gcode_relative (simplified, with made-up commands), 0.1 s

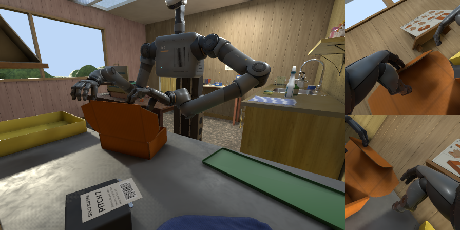R 581 -167 203, 47 33 -82, 68 47 57, 71, tips 17 3 123, 28 91 124, 6 91 125, -17 91 121. L 538 88 198, 77 -32 -56, -52 20 -83, 61, tips 17 -9 124, 27 -83 125, 6 -88 125, -16 -87 121. Base. Camera 966 524 339, -82 -51 -27, -53 85 1

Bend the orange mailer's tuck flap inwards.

T1 G91 G1 X0.0 Y0.0 Z0.0 A0.0 B0.0 C0.0 S71.6
T2 G91 G1 X-0.3 Y0.2 Z-3.9 A0.6 B1.3 C0.1 S46.1
